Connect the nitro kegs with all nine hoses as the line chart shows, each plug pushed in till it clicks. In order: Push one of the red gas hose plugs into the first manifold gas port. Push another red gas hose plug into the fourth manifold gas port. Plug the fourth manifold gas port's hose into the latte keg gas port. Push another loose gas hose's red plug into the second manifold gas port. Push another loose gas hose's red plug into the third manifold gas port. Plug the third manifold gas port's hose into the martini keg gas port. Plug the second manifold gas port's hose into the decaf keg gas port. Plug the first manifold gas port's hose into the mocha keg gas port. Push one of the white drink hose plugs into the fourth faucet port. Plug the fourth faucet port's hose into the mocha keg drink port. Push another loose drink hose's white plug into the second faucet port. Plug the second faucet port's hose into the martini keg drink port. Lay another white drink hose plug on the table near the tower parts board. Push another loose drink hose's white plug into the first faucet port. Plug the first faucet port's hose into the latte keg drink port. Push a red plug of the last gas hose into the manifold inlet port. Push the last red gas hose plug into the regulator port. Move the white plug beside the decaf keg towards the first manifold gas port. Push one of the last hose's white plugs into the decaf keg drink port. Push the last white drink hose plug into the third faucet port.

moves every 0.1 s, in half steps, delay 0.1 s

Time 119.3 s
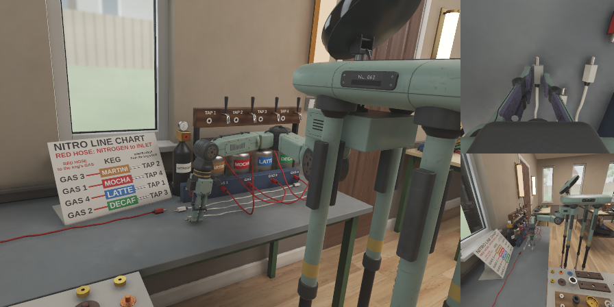C514 R472625502487599491445500584019e553562560

R484396462492498513500e495460496
R480394453495498514500e481456491
R476394443495498514500e467456485
R471396437495498514500e459454481
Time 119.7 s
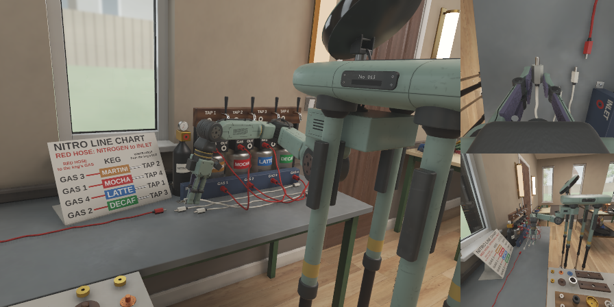C514 R469603494477597488445498583019e551554559

R466394433496496515500e452450476
R464398435498496514500e451450471
R457400432498496514500e447448465
R453406433498496514500e445448459
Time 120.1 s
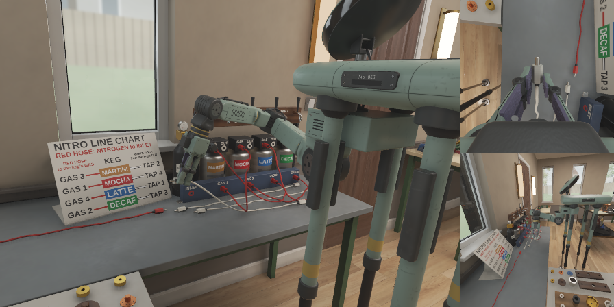C514 R462581480468594485443494582019e541543554

R444408432499498516500
R442410431499498516500
R436412430501496514500e426474440
R433418430501496514500e422486435
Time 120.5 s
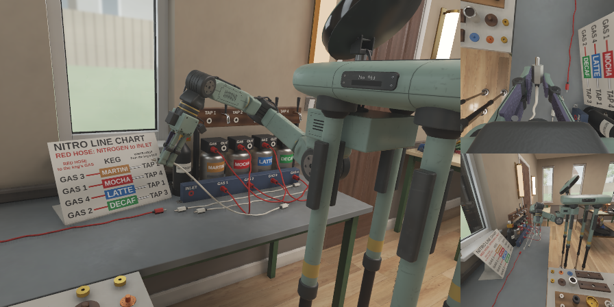C514 R450560465459590483442489581019e529532544

R429420431501498514500e419496428
R426420430501498514500e423490420
R426422430502496513500e429492413
R427424432502496513500
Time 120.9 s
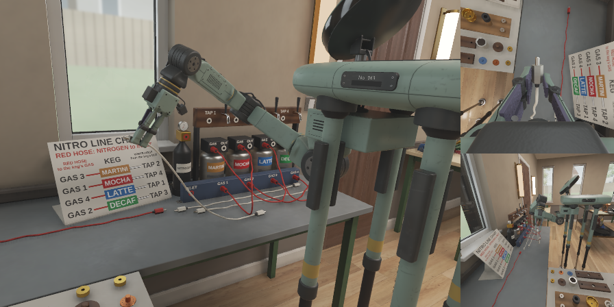C514 R436543450452586483441483579019e512529528

R430426435501498514500e451482410
R433430440501498514500e459484411
R445444449501498512500e470484423
R457458462502498509500e479490438
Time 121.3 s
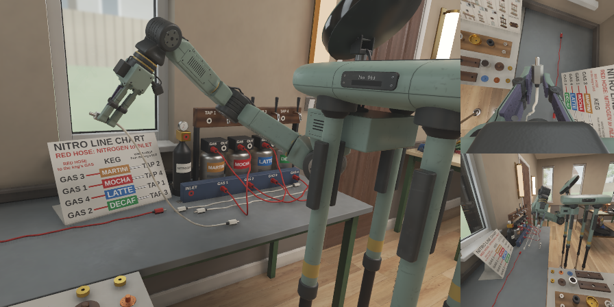C514 R421527436445582482441478578019e500525508

R472470476500498507500e484500457
R483484487e488504474
R491492494e496502488
Re499500496
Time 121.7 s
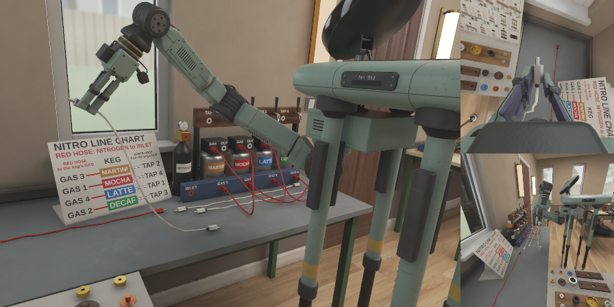C514 R414520430442579482441475577019e497524497

hold
hold
hold
hold
R508502507498512497500
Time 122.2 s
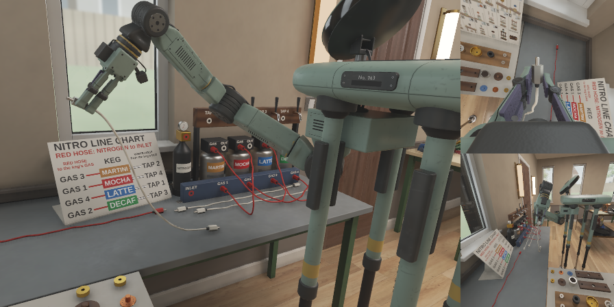C514 R414519429442579482441475577019e496524497

R516500515495524494500
R528500524492540489500
R535500531488554484500
R541500535485560483500
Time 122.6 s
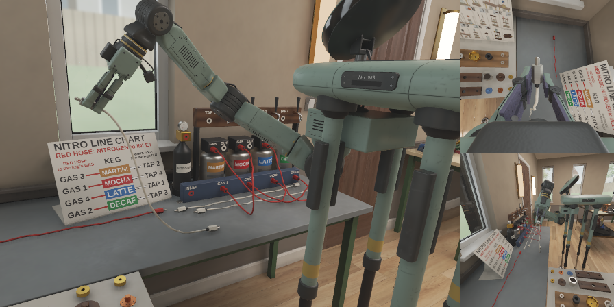C514 R418520433444582490458482589019e497523497

R542500536484560485500
R542502536480560487500e510486510
R541502535479560488500e511488514
R543500535478560491500e511494519
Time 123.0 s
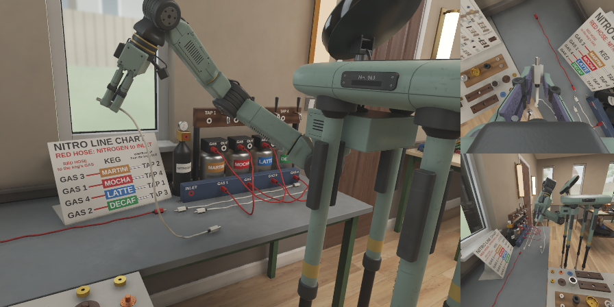C514 R428520442452588504507499600019e500519499

R549500539478560494500e512498526
R557502547476558495500e518500541
R568502554478558497500e533492558
R580504565480554497500e553484575
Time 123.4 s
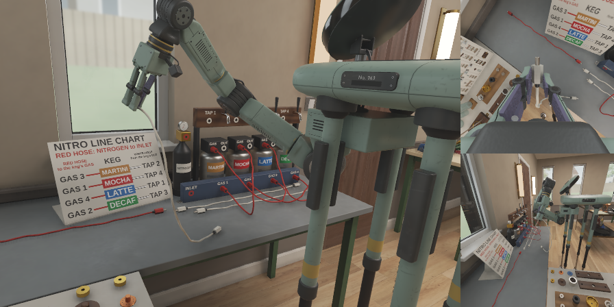C514 R438520450457590508544513589019e502519505

R593506573483546497500e569482586
R601510580488536497500e577486590
R601510577492524493500e581490582
R601510577496514491500e588494579
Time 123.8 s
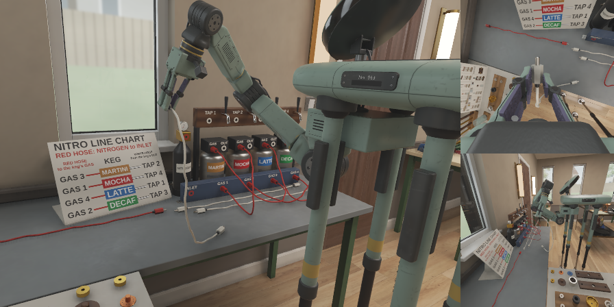C514 R458522466460591511569522569019e516517523

R603512578498506491500e593498573
R605512579500504490500e601502570
R603510576500504490500e606504559
R600510575500504490500e614506553
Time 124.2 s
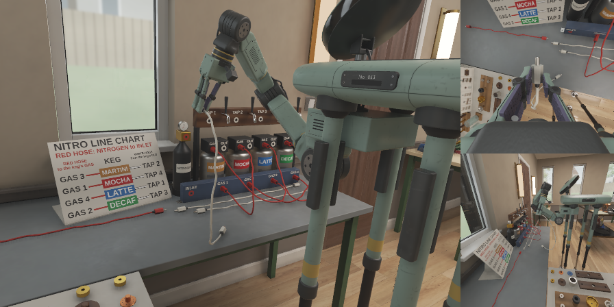C514 R481524483466593512574519565019e536516540

R600512575498504491500e619510546
R601512577498504491500e629514539
R605512579500504490500e639514527
R603510578500504490500e645516515
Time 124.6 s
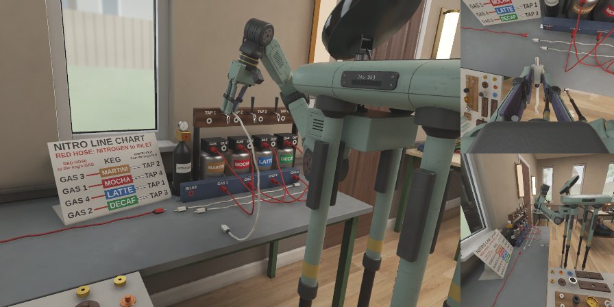C514 R502527499471595513577515562019e562519550

R601510577498504491500e650518501
R600510575498502491500e649520487
R604510577498504491500e653520469
R604512577498504491500e650520454
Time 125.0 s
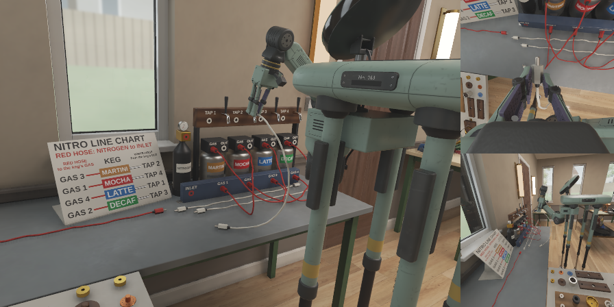C514 R524529516477596513579511560019e593523551

R601512577500504493500e641518438
R601510577500504493500e630514427
R600510575500504493500e614510418
R601510577500504493500e597506413
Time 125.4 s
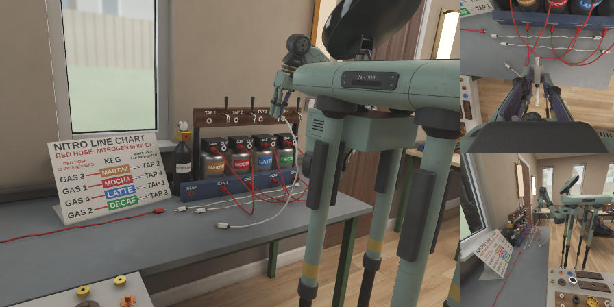C514 R546532532482598513582508557019e624528539

R604512580500506493500e583504411
R599510581500506493500e563502424
R596512583501504492500e547498433
R591512592501504492500e532476429
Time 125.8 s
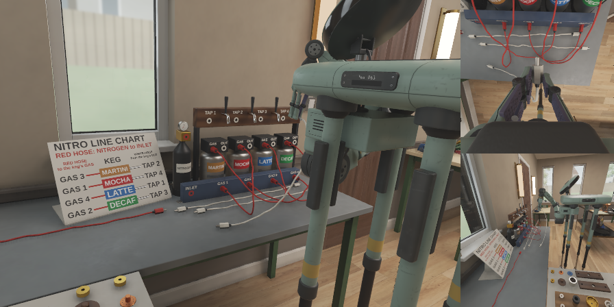C514 R570535552488599512585504553019e644529518

R581512597500504493500e517468445
R570514608501504494500e499484488
R551516616502502496500e484502529
R528518626e469504553
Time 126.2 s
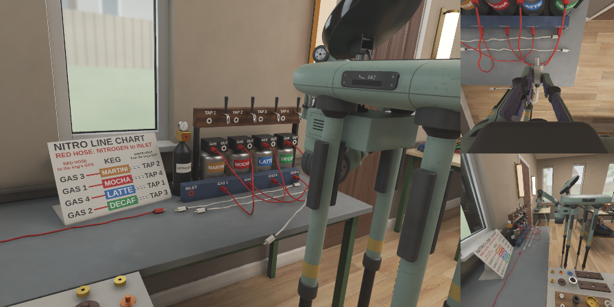C514 R584537571492599511586502551019e646526512

R507516624e458500564
R493520625503500498500e448498568
R481524619
R470530607
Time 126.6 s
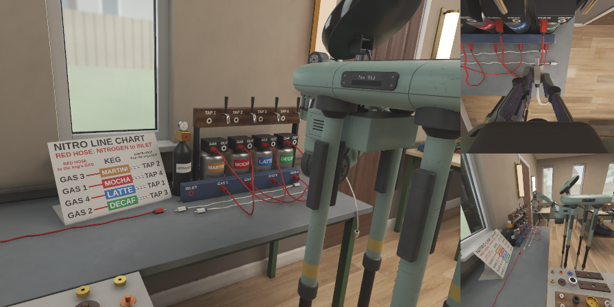C514 R586541597492599511586501551019e638526525

R462532593
R458526581e444504552
R459516565e445498543
R469506545e457498529
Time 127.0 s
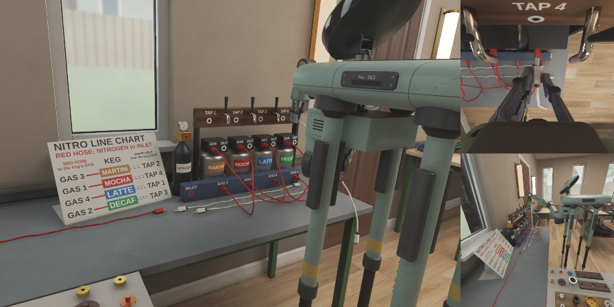C514 R578547615493599511586501551019e625528538

R478502531e470498520
R487500520
R493500510
R495500506
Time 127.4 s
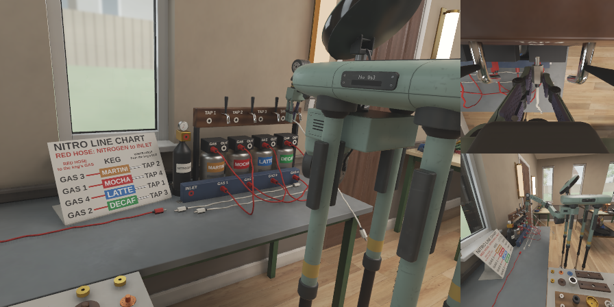C514 R575548621493599512586500551019e619528543

hold
hold
hold
hold
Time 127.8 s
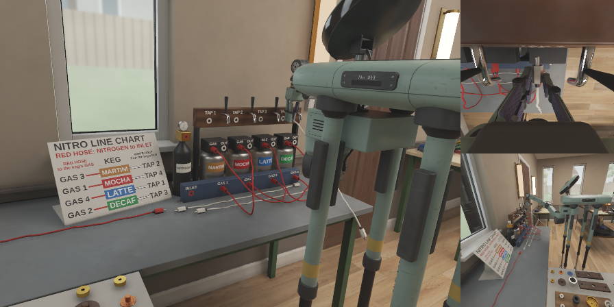C514 R574548621493599512586500551019e618528543

hold
hold
hold
hold
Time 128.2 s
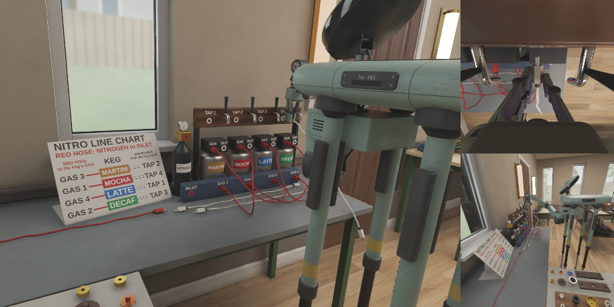C514 R574548621493599512586500551019e618528543

R496500505
R491498512
R490498513
R491500512
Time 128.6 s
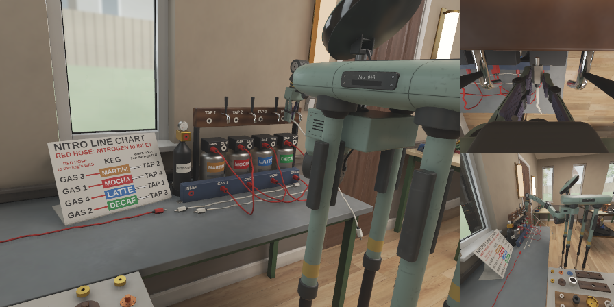C514 R573548623493599512586500551019e616528544

R494500509
R496500511
R496500508
R496500505
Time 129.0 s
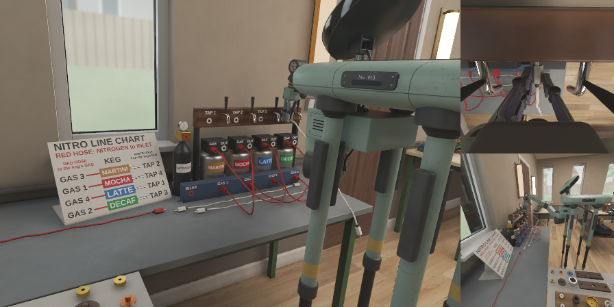C514 R572548625493599512586500551019e613528546

hold
hold
hold
hold
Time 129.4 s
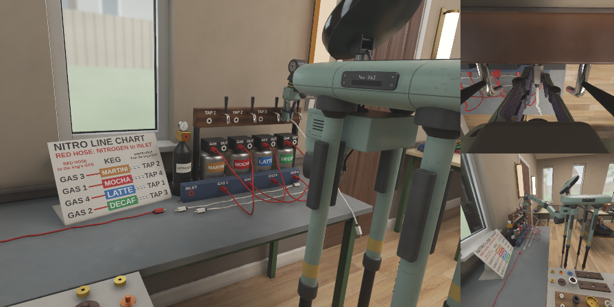C514 R572548625493599512586500551019e613527546

R498502504503500500500
R495502506
R494502509
R491502514501500502500
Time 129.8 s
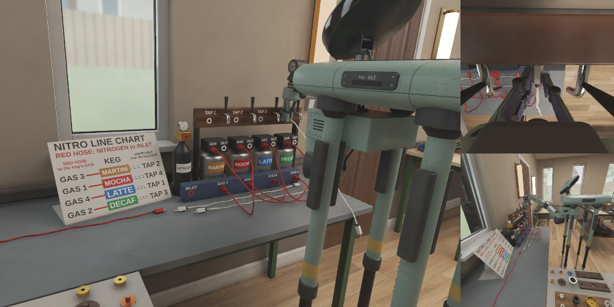C514 R571548626493599513586500551019e613528546

R489502518
R488502521504500502500
R487504522507500502500
R487504522
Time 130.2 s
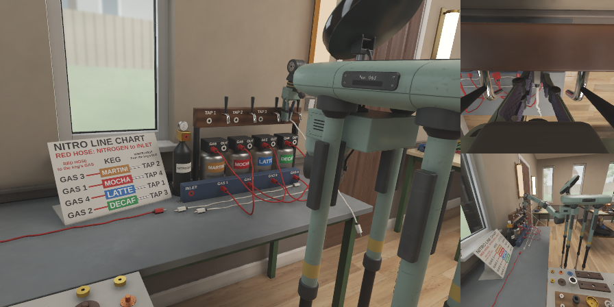C514 R570548628493599513586500551019e610528548

R488504521
hold
hold
R492504513505500504500
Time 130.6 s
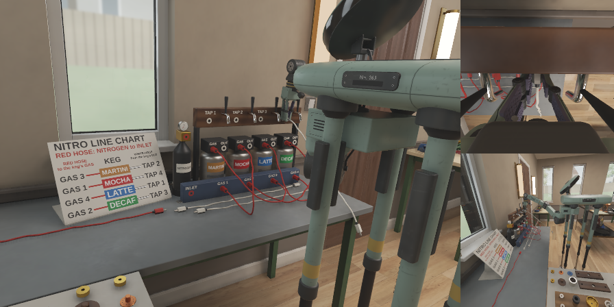C514 R570548628493599512586500551019e609528548

R498502507504500502500
R498502501503500500500
R500500497500500500500
R500500497500500500500
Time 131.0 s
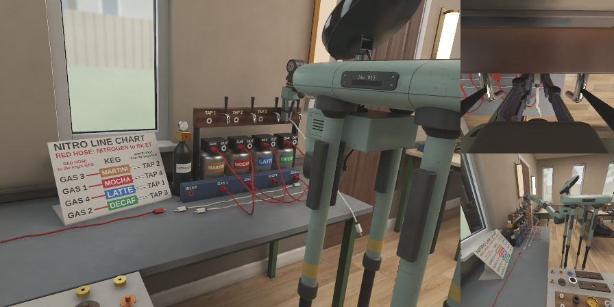C514 R570548628493599512586500551019e610528548

hold
hold
R500500500500500500510
R498498501
R500486497e495486496
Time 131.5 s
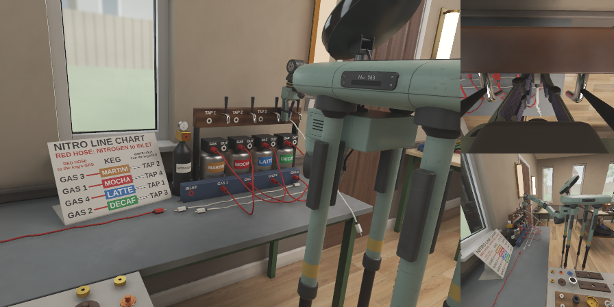C514 R570548628493599512586500551020e610528548

R506472488
R521462465
R535462439
R549472419e576490449
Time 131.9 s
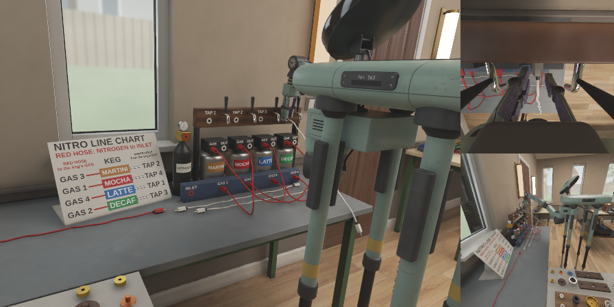C514 R572542624493599512586500551029e611525545

R554484408498498501500e585496437
R556494404500488500500e590508431
R551502410503474500500e584520435
R541512425506458501500e573530444
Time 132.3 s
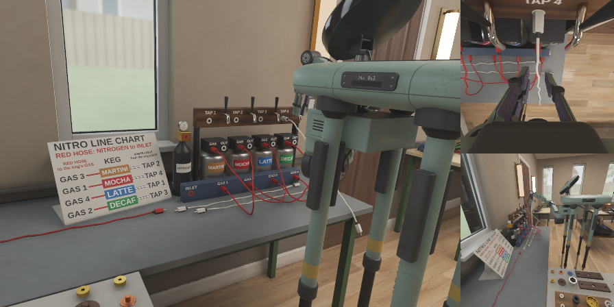C514 R583538606493599513585499553029e629524532

R530518440507446502500e560524443
R521522455508442504500e549522449
R517522463508442504500e540516453
R515520469506450505500e531520465
